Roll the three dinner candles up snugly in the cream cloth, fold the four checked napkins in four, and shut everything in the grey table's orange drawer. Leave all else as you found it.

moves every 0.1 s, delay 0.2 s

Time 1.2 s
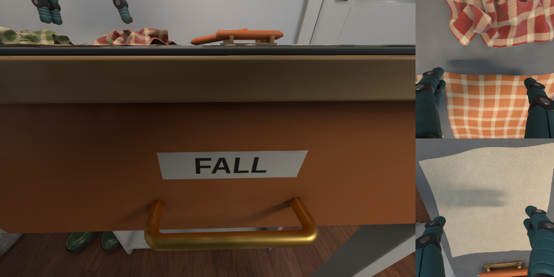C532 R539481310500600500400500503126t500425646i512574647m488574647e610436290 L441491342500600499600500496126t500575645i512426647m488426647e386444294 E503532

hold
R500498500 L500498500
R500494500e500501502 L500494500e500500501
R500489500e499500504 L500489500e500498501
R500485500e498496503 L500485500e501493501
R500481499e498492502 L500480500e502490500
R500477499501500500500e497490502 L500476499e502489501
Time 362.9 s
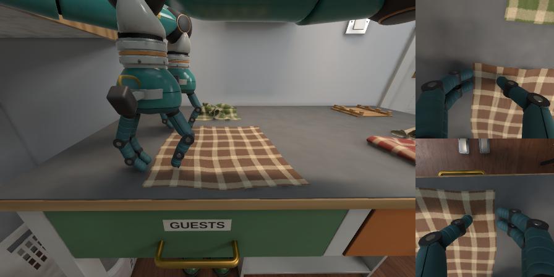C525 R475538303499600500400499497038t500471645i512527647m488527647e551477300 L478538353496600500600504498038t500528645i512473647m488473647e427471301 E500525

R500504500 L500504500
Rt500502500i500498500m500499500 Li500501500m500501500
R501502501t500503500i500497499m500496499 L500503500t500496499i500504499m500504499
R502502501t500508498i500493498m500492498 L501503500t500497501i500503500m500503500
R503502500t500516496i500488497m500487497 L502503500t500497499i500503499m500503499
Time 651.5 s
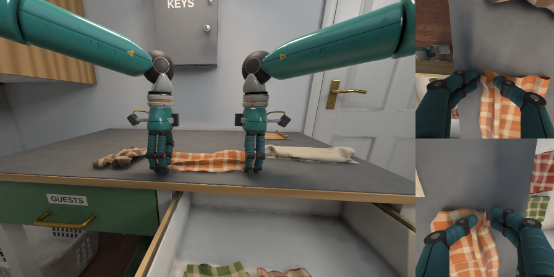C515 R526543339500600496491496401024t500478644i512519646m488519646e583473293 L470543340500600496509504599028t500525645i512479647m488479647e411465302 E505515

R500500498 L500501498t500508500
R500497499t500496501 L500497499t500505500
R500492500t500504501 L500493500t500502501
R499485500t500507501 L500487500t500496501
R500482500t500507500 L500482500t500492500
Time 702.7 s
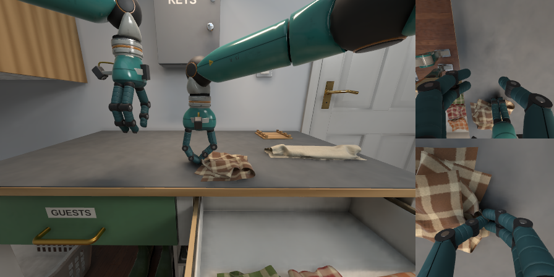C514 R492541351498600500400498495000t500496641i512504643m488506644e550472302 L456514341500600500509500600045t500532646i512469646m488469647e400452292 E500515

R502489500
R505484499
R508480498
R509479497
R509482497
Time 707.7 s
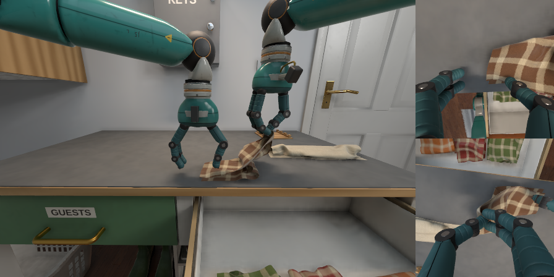C514 R535517339500600500401500485000t500496641i512504643m488506644e595456292 L494536333500600500599500487066t500542645i512459647m488459647e427466303 E500515

R500501500 L500507500
R499501500 L500505500
R499501500 L500504500t500499500i500501500m500501500
R498501500 L499502500t500495500i500503500m500503500
R496502501 L498501500t500491499i500506499m500506499
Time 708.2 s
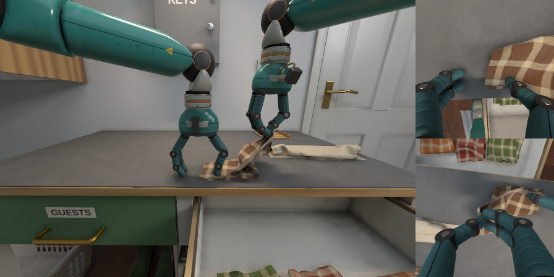C514 R535518339500600500401500485000t500496641i512504643m488506644e594456292 L495541332500600500599500487066t500542645i512459647m488459647e427469303 E500515

R495502501 L497501500t500485498i500512499m500512499
R495502501 L497501500t500484497i500513498m500513498
R494501500 L497500500t500487498i500511499m500511499
R494501500 L497500501t500506502i500498501m500498501
R494501501 L497500501t500511503
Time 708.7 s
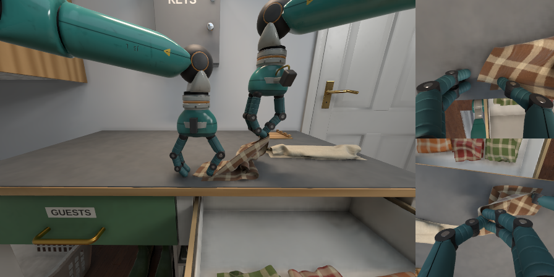C514 R532519339500600500401500485000t500496641i512504643m488506644e593457293 L494541332501600500599499487038t500527643i512471645m488471645e426469302 E500515

R493502501 L498500500t500507502i500496501m500496501
R493502501 L498501500t500504501
R494502501 L498501500t500499500i500503500m500503500
R495501500 L497501500t500496500
R495501500 L497501500t500497500i500503500m500503500
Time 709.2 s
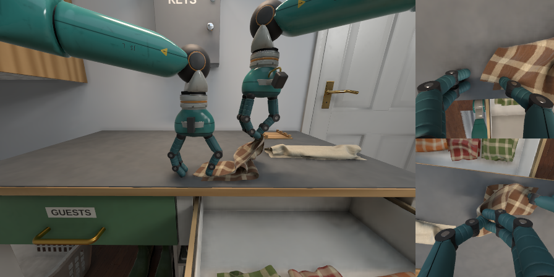C514 R529520339500600500401500485000t500496641i512504643m488506644e590457294 L492541333501600500599499487047t500533645i512469647m488469646e425469302 E500515

R496501501 L497501500t500495499i500503499m500503499
R497501501 L497501500t500487497i500510498m500509498
Lt500497500i500502500m500502500
Lt500493498i500506499m500506499
Lt500505502i500496501m500497501
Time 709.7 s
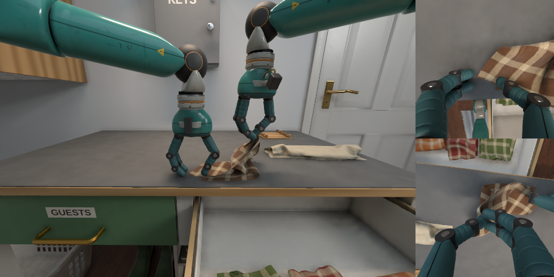C514 R527520340500600500401500485000t500496641i512504643m488506644e588458295 L491541333501600500599499487031t500524644i512476645m488476645e423469302 E500515

Lt500505502i500497501
hold
L501498500
L501495500t500505501i500498500m500498500
L501495501500503500500t500506500i500496500m500497500
L501497502500507501500t500503500
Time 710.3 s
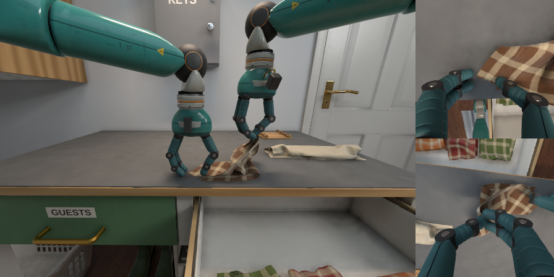C514 R527520340500600500401500485000t500496641i512504643m488506644e588458295 L491541333501600500599499487036t500527646i512474647m488474646e423468302 E500515

L502499503500512501500i500498500
L503500504500517501500t500499500
L503500504500516500500
L502500503500512500500
L500501502500507500500
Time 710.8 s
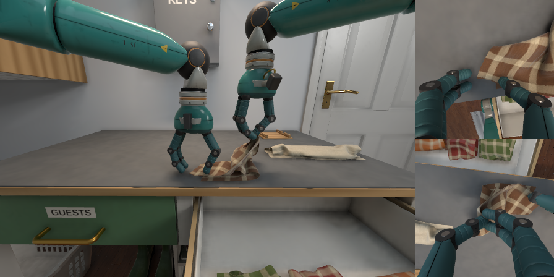C514 R527520340500600500401500485000t500496641i512504643m488506644e588458295 L491539334500600500597500474044t500532646i512471647m488471646e425468302 E500515

L500503501
L500505500e501498500
L500505500t500498499i500502500m500501500e501499500
L501503500t500496499
L502502499t500499500i500501500
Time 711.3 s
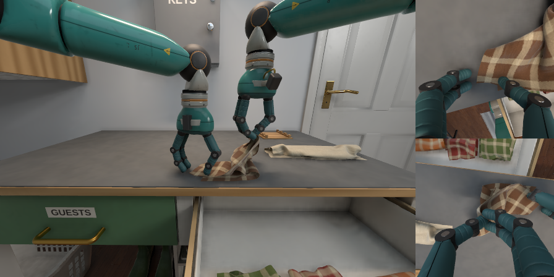C514 R527520340500600500401500485000t500496641i512504643m488506644e588458295 L492541335499600500591500459043t500531646i512471647m488471646e426468303 E500515

L502502499t500498500i500502500m500501500
L502502499t500492498i500507498m500506499
L502502499t500497500i500504500m500504500
L502501499t500497500i500503500
L502501499t500489497i500508498m500508498
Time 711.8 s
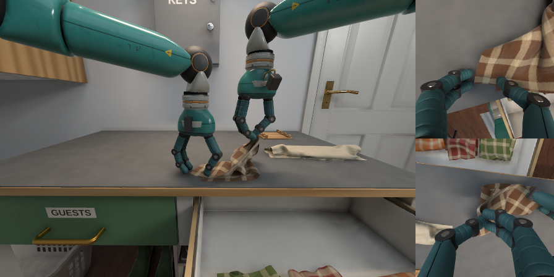C514 R527520340500600500401500485000t500496641i512504643m488506644e588458295 L493541335500600500591500459036t500527645i512474646m488473646e427468303 E500515

L502501499t500480493i500516495m500516495
L502501499t500477491i500518494m500518494
L502500499i500514496m500514496
L502500499t500492498i500509498m500509498
L502500499t500499502i500504500m500503501
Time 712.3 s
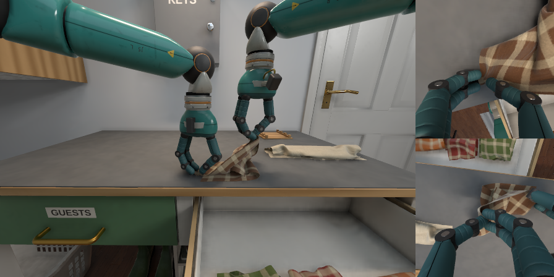C514 R527520340500600500401500485000t500496641i512504643m488506644e588458295 L494541334500600500591500459001t500507639i512490642m488488642e428468303 E500515

L502500499t500501503i500503501m500500502
L502500499t500502503m500499502
L502500499t500494498i500508497m500506498
L502501499t500488494i500512495m500511496
L503501499t500487494i500512495m500511496
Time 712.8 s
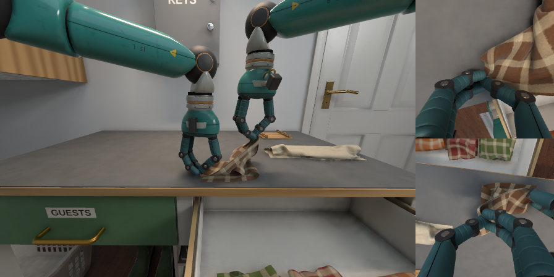C514 R527520340500600500401500485000t500496641i512504643m488506644e588458295 L495541333500600500591501459000t500503640i512494643m488494643e429468303 E500515

Li500513495
L502501499t500488494m500510496
L502501499500501500500t500488493i500514494m500511495
hold
Lt500487493i500514493
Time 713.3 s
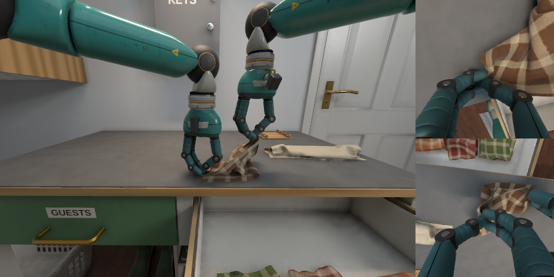C514 R527520340500600500401500485000t500496641i512504643m488506644e588458295 L496541333500600500591501459000t500500640i512495644m488497643e429468303 E500515

Lm500511495
hold
Li500515493m500512494
R500500500 Lt500487492
hold
L500500499t500486492i500516492
L499497499
L499494500m500512494
L499491501i500512494m500513494
L498486502t500487492
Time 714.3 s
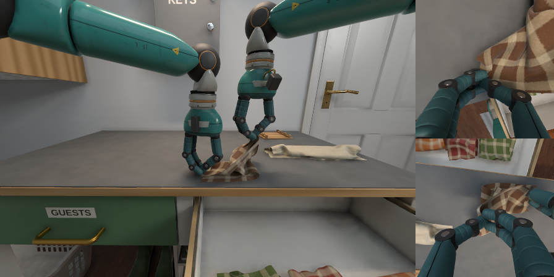C514 R527520340500600500401500485000t500496641i512504643m488506644e588458295 L497541333499600500591501459000t500500641i512496645m488497644e429468303 E500515

L495481503
L494479505m500514493
L495481505
L497487504i500510495
hold
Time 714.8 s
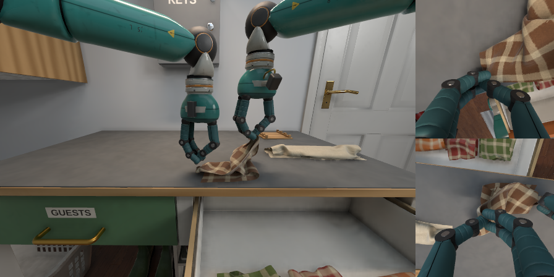C514 R527520340500600500401500485000t500496641i512504643m488506644e588458295 L495532334500600500591501459000t500498640i512501643m488497644e427464303 E500515

L499500500
Lt500486492
Li500511494
Lt500487492i500510494
L500500500500498500500t500490494i500507496m500511495
L501502499500494500500t500502499i500496500m500500499
L502503498500491501500t500520503i500479503m500484502
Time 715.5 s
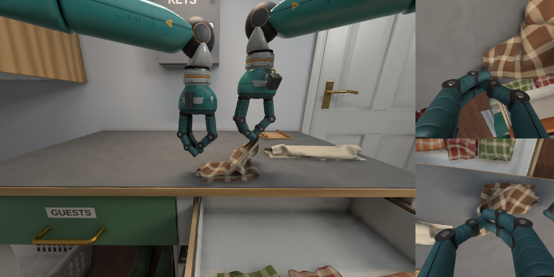C514 R527520340500600500401500485000t500496641i512504643m488506644e588458295 L494529335500600500591501459000t500498641i512502643m488497644e427462303 E500515

L502504497500488501500t500526504i500473504m500476503
L501504498500487500500m500478502
L501505498500488500500t500518502i500484502
L501505499500490500500
L502504499500493500500t500505500
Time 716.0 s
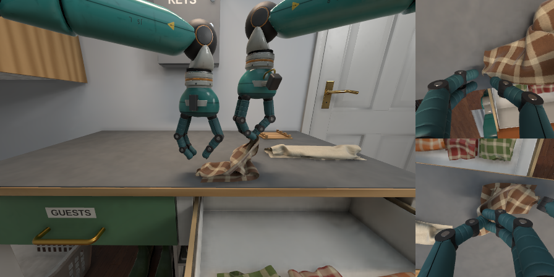C514 R527520340500600500401500485000t500496641i512504643m488506644e588458295 L494530334499600500597501475026t500520644i512479647m488477647e428463303 E500515

L501504500500495500500
L501503500501496500500i500500499
L501504500500496500500
L501504500500497500500t500499501m500501500
L500504500500498500500
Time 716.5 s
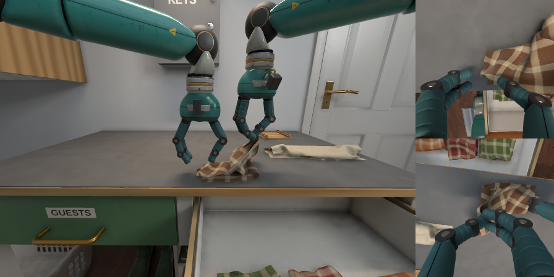C514 R527520340500600500401500485000t500496641i512504643m488506644e588458295 L495533334498600500599502488041t500529645i512472647m488472647e428464303 E500515

L500504500
L500506500500499500500
L500509500
L500511500
L500511500
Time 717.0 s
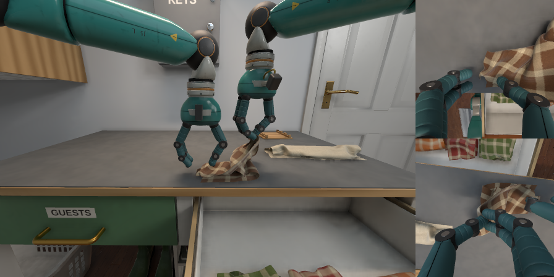C514 R527520340500600500401500485000t500496641i512504643m488506644e588458295 L495535334498600500600502492039t500529646i512472646m488472647e429465303 E500515

L500510500
L500507500
L500505500
L500503500
L500503500
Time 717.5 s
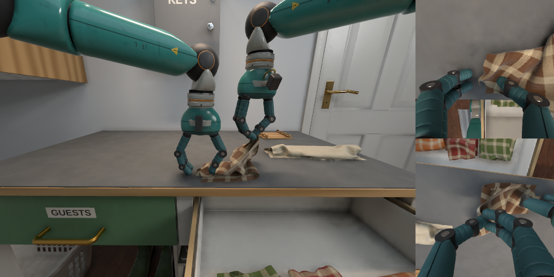C514 R527520340500600500401500485000t500496641i512504643m488506644e588458295 L495540334498600500600502493039t500528646i512472646m488473647e429468303 E500515

Lt500499500m500501500
L500503500t500495499i500503499m500504499
Lt500498500i500504500m500503500
Lt500495499m500503499
Lt500500501i500499500m500500501
Lt500498500i500501500m500502500
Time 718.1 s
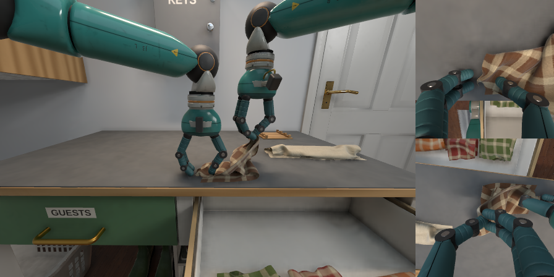C514 R527520340500600500401500485000t500496641i512504643m488506644e588458295 L496541334499600500600501492034t500526645i512475646m488475646e429468303 E500515

Lt500500501i500500501m500500501
Lt500497500i500502500m500502500
Lt500499500i500501500m500501500
L499503500t500497499i500503499m500503499
Lt500499500i500501500m500501500
Lt500498500i500501500m500502500
Lt500492498i500506499m500506499
Lt500485495i500511497m500511496
Lt500501500i500499500m500499500
Lt500501501i500500501m500501500
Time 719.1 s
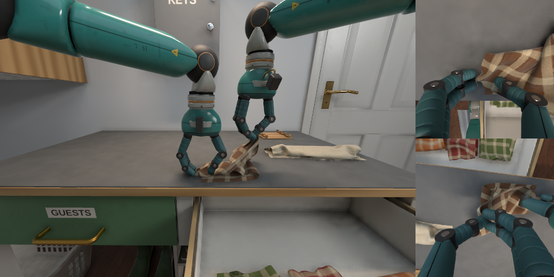C514 R527520340500600500401500485000t500496641i512504643m488506644e588458295 L496541334499600500600501492027t500523645i512478646m488480646e429469303 E500515

Lt500500501i500502500m500502500
L501501499t500495500i500506499m500506499
Lt500494499i500506499m500506499
Lt500493498i500506499m500506499
L500501500
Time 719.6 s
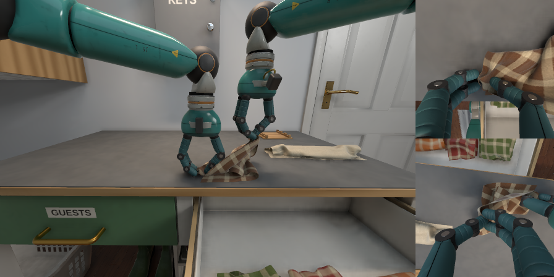C514 R527520340500600500401500485000t500496641i512504643m488506644e588458295 L495541334499600500600501493014t500516643i512484645m488486645e429469303 E500515

Lt500497500m500503500
Lt500500501i500501500
Lt500500501
L500500500
Lt500496499i500504499m500504499
Lt500488495i500510497m500510497
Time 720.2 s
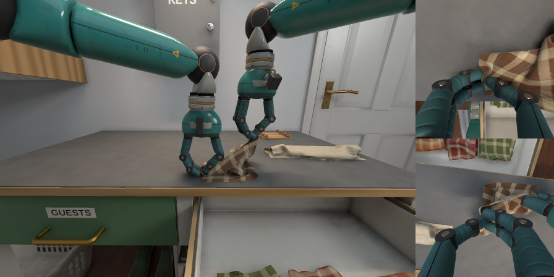C514 R527520340500600500401500485000t500496641i512504643m488506644e588458295 L496541334498600500600502493003t500510643i512489644m488491644e430469303 E500515

Lt500482491i500515494m500515494
Lt500483491i500514494m500514494
L501501500t500483491m500514494
Li500515494
Lm500514493
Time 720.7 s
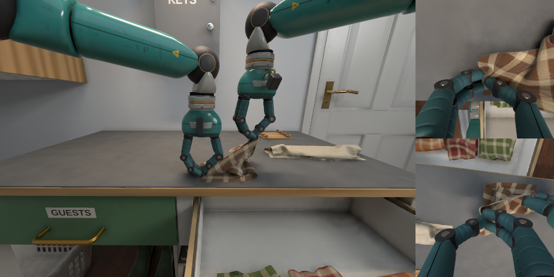C514 R527520340500600500401500485000t500496641i512504643m488506644e588458295 L496541334498600500600502493000t500507642i512492644m488494644e430469303 E500515

Lt500483490i500515493
Lt500482490i500515493m500515493
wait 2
R501499500 L499497500
R501498500 L499492501
R501497500 L498488502
R502496500 L497486502
R503494500 L496482502
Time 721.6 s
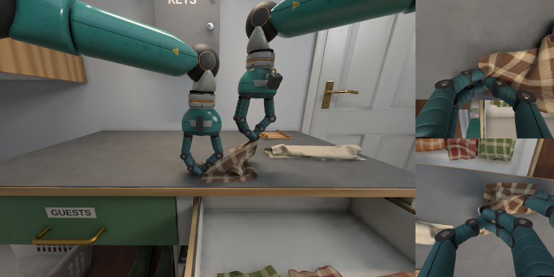C514 R527520340500600500401500485000t500496641i512504643m488506644e588458295 L496540334498600500600502493000t500507642i512492645m488495645e429468303 E500515

R503491500 L494476503
R502487500 L492471505
R502484500 L491468506
R503482500 L492467506
R503482500 L494467505
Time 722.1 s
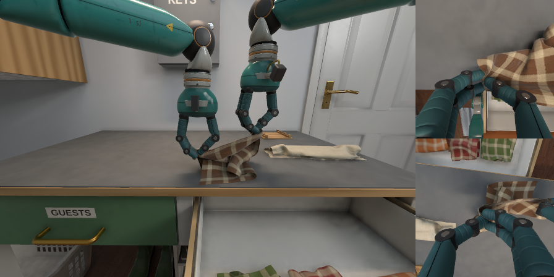C514 R528516340500600500401500485000t500496641i512504643m488506644e589456294 L493529335499600500600501492000t500507642i512492645m488495645e427462302 E500515

R503482500500501500500 L495469504e498481497
R503482500500503500500 L496471504500499500500
R503482501500505500500 L498473504500498500500
R503482501499507500500 L498474504500497500500
R502481501499507500500 L498474504500497499500
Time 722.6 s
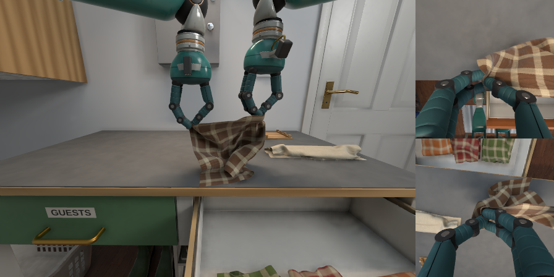C514 R530506340500600501401500487000t500496641i512504643m488506644e590451293 L490511338499600501600501493000t500507642i512492645m488495644e425452301 E500515

R502481501500507500500 L498475503500497499500
R501481501500506500500i500487494 L498476502
R501481500500504499500 L499477502500499500500
R501481500 L500477502
R501480501m500485493 L500477501
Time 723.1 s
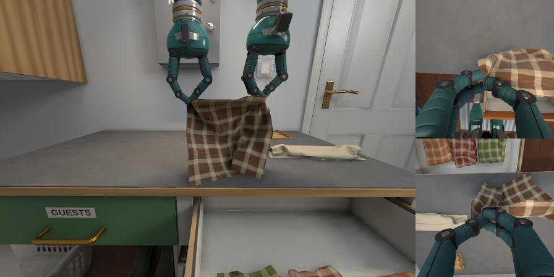C514 R531495340500600500400500500000t500496641i512505644m488506644e589446292 L489497340500600500600500498000t500507642i512492645m488495644e426446300 E500515

R501481501500500500500 L500478501
R500482500 L499480501
R500484500t500515491 L499482501
R501488500 L500487500
R501493500 L500493500
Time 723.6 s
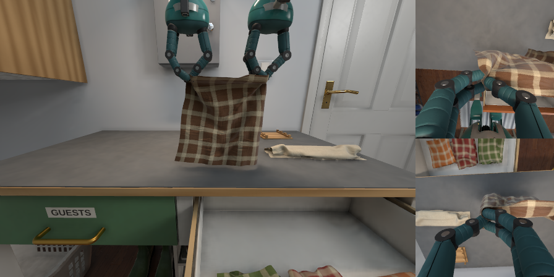C514 R531486340500600500400500501000t500496642i512505644m488505644e587442292 L489486341500600500600500498000t500507642i512492645m488495644e428441299 E500515

hold
hold
hold
R499502494 L500501494
R499503488 L499502488
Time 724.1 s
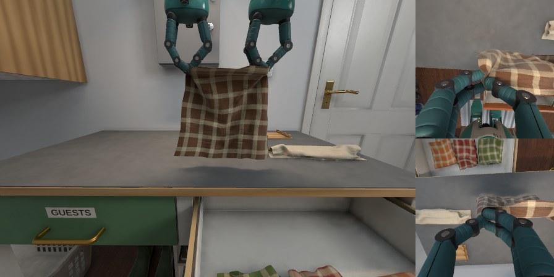C514 R531481340500600500400500501000t500496642i512505644m488505644e586440292 L489481341500600500600500498000t500507642i512492645m488495644e429439298 E500515

R499503483 L498503483
R498503481 L499504481
R498504480 L499504481
R498505482e510498494 L499505482
R498505486 L500505486
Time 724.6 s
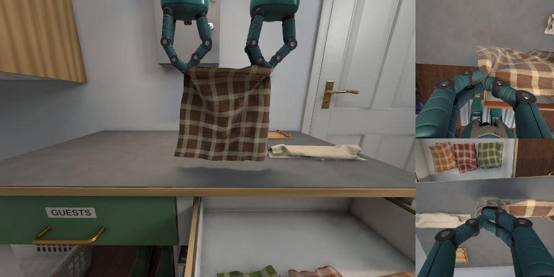C514 R530483334500600500400500501000t500496642i512505644m488505644e590440290 L489483334500600501600500498000t500507642i512492645m488495644e425439298 E500515

R499505490 L499506490
R500508495 L499508495
R500510499 L500510499
R500511501 L500511501
R500512502 L500512502
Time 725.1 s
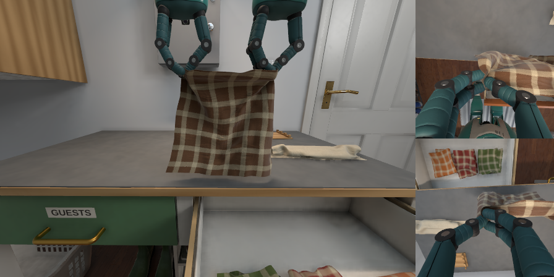C514 R529486327500600500400500501000t500496642i512504644m488505644e593440288 L488486328500600501600500498000t500507642i512492645m488495644e421440297 E500515

R500512505 L500511506
R500511510 L500510510
R500510516 L500510515
R501511519 L500511519e508503503
R501512521 L500512521
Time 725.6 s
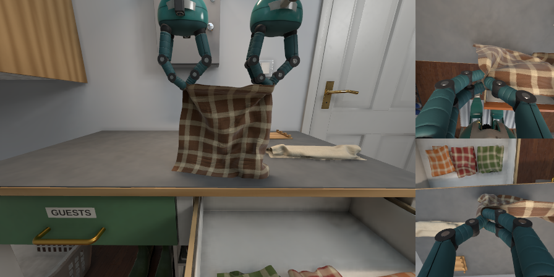C514 R529492329500600500400500501000t500496642i512504644m488505644e593443290 L488492330500600500600500498000t500507642i512492645m488495644e421443298 E500515

R500513522 L500513522
R500514523 L499515523
R500516524 L499516524500500500500
R501518524 L500517524
R501519523 L500518523
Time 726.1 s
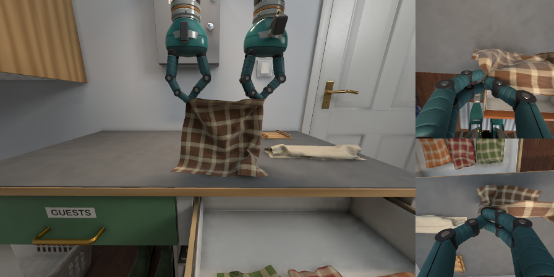C514 R529498340500600500400500501000t500496642i512504644m488505644e588447293 L489498340500600500600500498000t500507642i512492645m488495644e426447300 E500515

R500519522 L500520522
R500520520 L499520520
R501521518 L500521518
R501521515 L500521515
R501521511 L500520511
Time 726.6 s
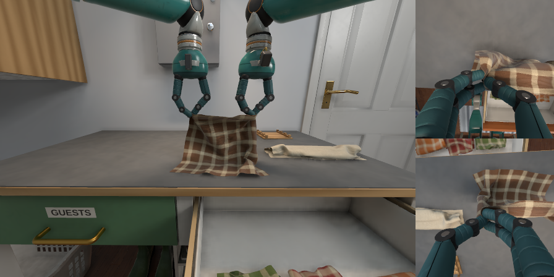C514 R529509353500600500400500501000t500496642i512504644m488505644e580454297 L489509354500600500600500498000t500507642i512492645m488495644e434453302 E500515

R500518508 L499518508
R500517504 L499517504
R500515501 L500514502
R500508500 L500508500
hold
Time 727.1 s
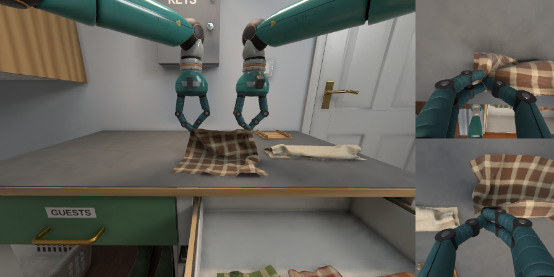C514 R530520359500600500400500501000t500496642i512504644m488505644e576460299 L489520359500600500600500498000t500507642i512492645m488495644e439460303 E500515

hold
L500500500
hold
R501501496500500499500 L500501497500500501500
R501501492 L500501493500500502500
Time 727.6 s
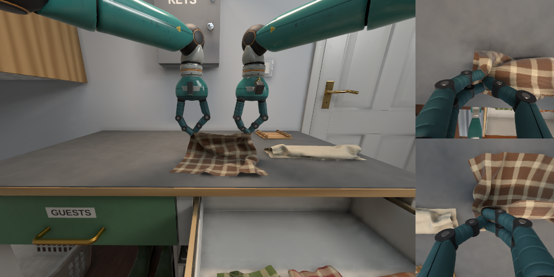C514 R529522359500600500400500501000t500496642i512504644m488505644e576461299 L489522359500600500600500498000t500507642i512492645m488495644e439461303 E500515

R500501488500500498500 L499502491500500502500
R500502486500500498500 L499502489500500502500
R499502486500500497500t500516491 L500503488500500503500
R500503485500500497500 L500504487500500503500
R500506483500500497500 L500507486500500503500
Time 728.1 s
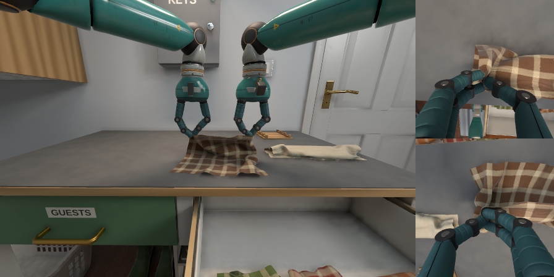C514 R530523353503600500400503501000t500496642i512504644m488505644e580460298 L489523355497600501600503498000t500507642i512492645m488495644e436460303 E500515

R500510482499500497500 L500511485499500504500
R500513483499500496500i500486494m500485493 L501513484499500505500
R500515484500500496500 L501515485500500505500
R500516486500500497500 L500515487500500504500
R500515488500500498500i500486493m500484492 L500515489500500504500
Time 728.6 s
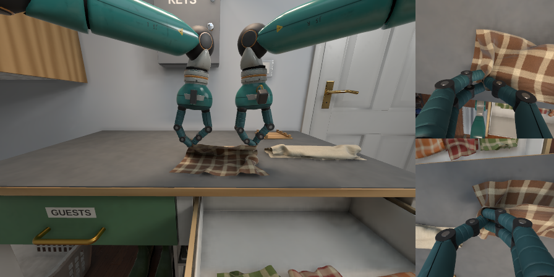C514 R529527344510600500400510501000t500496642i512505644m488505645e583460297 L489528347489599500599511498000t500507642i512492645m488495644e434461303 E500515

R500515490499500498500t500517490e500502500 L500515491500500504500
R500514492499500498500 L500515493500500503500
R500514495500500497500 L500514495500500503500
R500515496 L500513496
R500511498 L500510498500500502500
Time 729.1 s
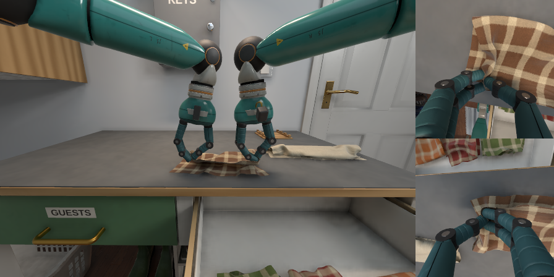C514 R529535339513599500401513501000t500496642i512504644m488505645e583462297 L489535342483599501599517499000t500507642i512492645m488495644e435464303 E500515

R500507499 L500507500500500500500
R501506500500500502500 L499506501500500496500
R502505500500500505500 L497505500500500493500
R506502500500500506500t500510494i500491496m500490495 L493502500500500493500t500488494i500510495m500508496
R510500500500500505500t500499500i500501500m500500499 L489500500500500494500t500500499i500500499m500497500
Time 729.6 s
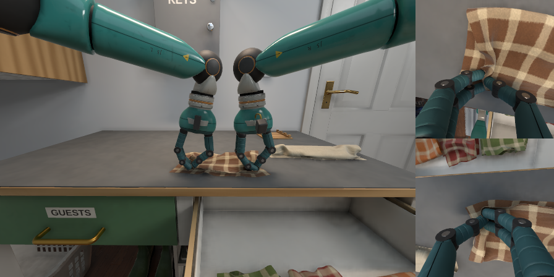C514 R529541338513599500401513502000t500496642i512504644m488505645e583465297 L489541341484599501599516499000t500507642i512492645m488495644e435467303 E500515

R509501501500500504500t500487503i500511502m500511502 L490500500500500495500t500509503i500492502m500489502
R507501500t500489504i500507502m500509502 L493500501500500496500t500509503m500488502
R504501500500499502500t500484503i500512501m500515502 L496500501500500497500t500512502i500489502m500487502
R503501500500499502500t500494501i500508500 L497501500499500498500i500495501m500494501
R502501500500500502500t500493500i500512500m500515501 L497501500499500498500t500512501i500494500m500494500
